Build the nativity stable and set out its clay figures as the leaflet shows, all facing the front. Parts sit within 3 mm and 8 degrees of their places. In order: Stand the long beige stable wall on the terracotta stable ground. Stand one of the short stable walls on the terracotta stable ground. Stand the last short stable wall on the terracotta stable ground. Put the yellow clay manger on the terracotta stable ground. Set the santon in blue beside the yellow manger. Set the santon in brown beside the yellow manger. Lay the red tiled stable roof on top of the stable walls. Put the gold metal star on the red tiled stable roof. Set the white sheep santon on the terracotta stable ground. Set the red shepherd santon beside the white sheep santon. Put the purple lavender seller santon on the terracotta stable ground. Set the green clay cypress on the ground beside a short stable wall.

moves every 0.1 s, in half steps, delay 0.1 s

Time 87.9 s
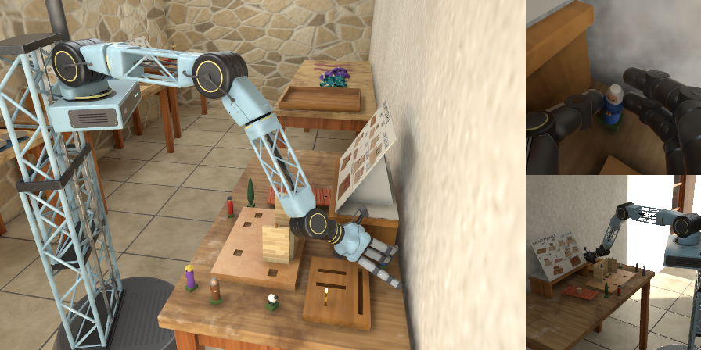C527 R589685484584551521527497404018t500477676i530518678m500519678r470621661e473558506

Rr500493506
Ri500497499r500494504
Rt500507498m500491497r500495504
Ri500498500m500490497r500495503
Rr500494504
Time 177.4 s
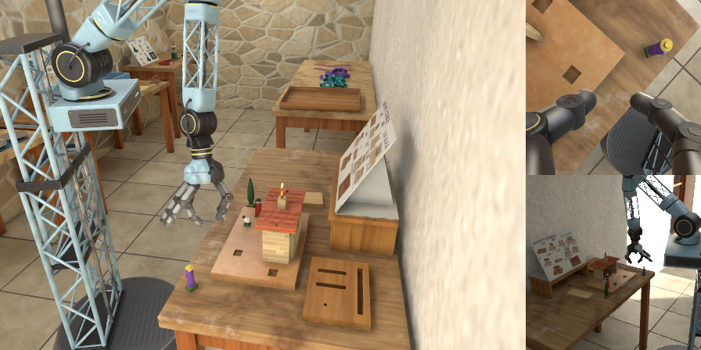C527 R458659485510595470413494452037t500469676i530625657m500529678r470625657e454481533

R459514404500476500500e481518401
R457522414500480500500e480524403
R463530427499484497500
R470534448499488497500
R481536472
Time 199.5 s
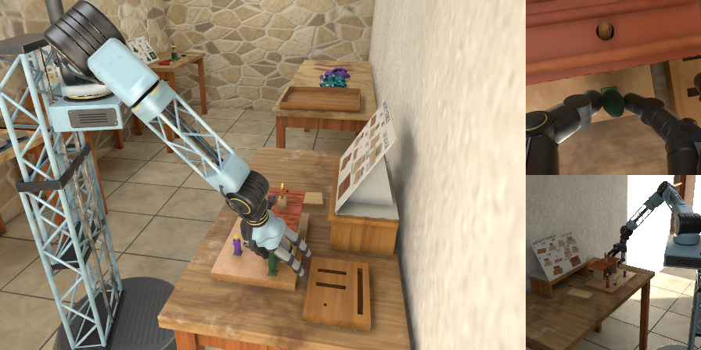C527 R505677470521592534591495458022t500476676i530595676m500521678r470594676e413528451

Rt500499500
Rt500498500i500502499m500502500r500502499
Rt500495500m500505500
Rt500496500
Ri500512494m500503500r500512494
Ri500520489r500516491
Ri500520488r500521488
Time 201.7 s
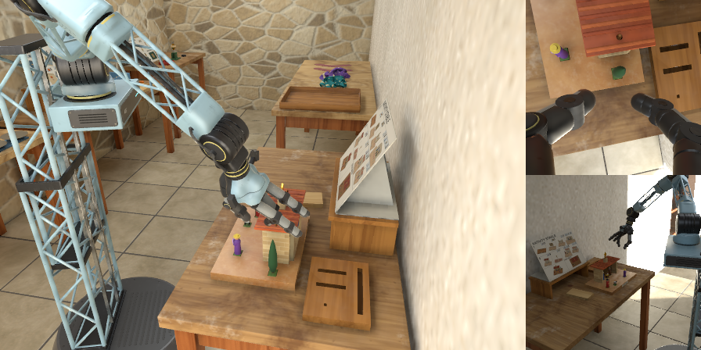C527 R493638461521592533591494458042t500466676i530625657m500532678r470624657e395501455

R460462470t500488500m500512500
R470474476t500491500
R483486487
R495494496
hold
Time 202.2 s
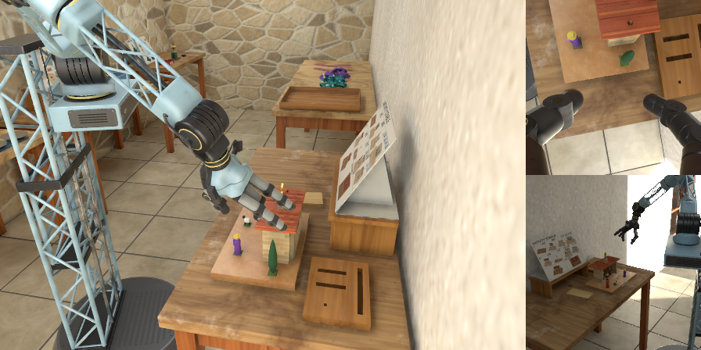C527 R485630455521592534591495458068t500453676i530625657m500545678r470624657e384494455

hold
hold
hold
R500500500
hold
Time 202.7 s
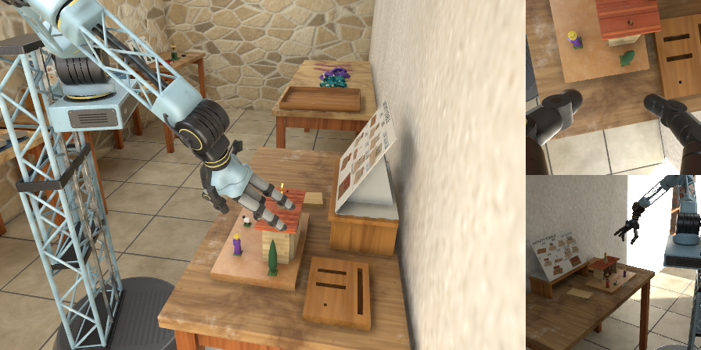C527 R485630454521592534591495458069t500453676i530625657m500545678r470624657e384495455

hold
hold
hold
hold
hold
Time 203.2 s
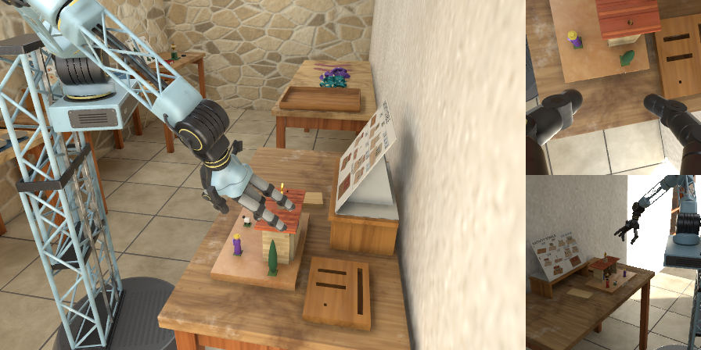C527 R485630454520592534591495458069t500453676i530625657m500545678r470624657e384495455

done
